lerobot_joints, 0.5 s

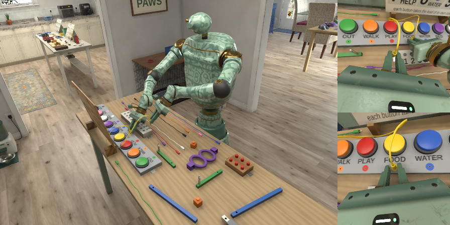R joints 66 6 -76 60 38 -62 73, 675 -9 44, 69 12 -71, 18 -98 0, 21. L joints 90 36 -101 107 54 -68 94, 584 105 136, 67 -18 -72, -26 -96 0, 11. Torso joints 321. Base. Camera 1111 1102 836, -47 -72 -50, -81 58 -6
{"right_j1.pos": 66.1, "right_j2.pos": 5.7, "right_j3.pos": -75.7, "right_j4.pos": 60.1, "right_j5.pos": 38.3, "right_j6.pos": -62.1, "right_j7.pos": 73.3, "right_grip.pos": 19, "left_j1.pos": 90.0, "left_j2.pos": 35.9, "left_j3.pos": -101.5, "left_j4.pos": 106.8, "left_j5.pos": 54.1, "left_j6.pos": -68.2, "left_j7.pos": 94.0, "left_grip.pos": 10, "t1.pos": 321.0, "forward.pos": 0.0, "left.pos": 0.0, "turn_left.pos": 0.0}

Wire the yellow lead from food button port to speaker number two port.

{"right_j1.pos": 65.2, "right_j2.pos": 14.5, "right_j3.pos": -72.2, "right_j4.pos": 79.2, "right_j5.pos": 42.8, "right_j6.pos": -75.4, "right_j7.pos": 78.2, "right_grip.pos": 19, "left_j1.pos": 89.8, "left_j2.pos": 34.6, "left_j3.pos": -101.2, "left_j4.pos": 106.2, "left_j5.pos": 54.4, "left_j6.pos": -69.1, "left_j7.pos": 94.8, "left_grip.pos": 0, "t1.pos": 321.1, "forward.pos": 0.0, "left.pos": -0.1, "turn_left.pos": 0.0}
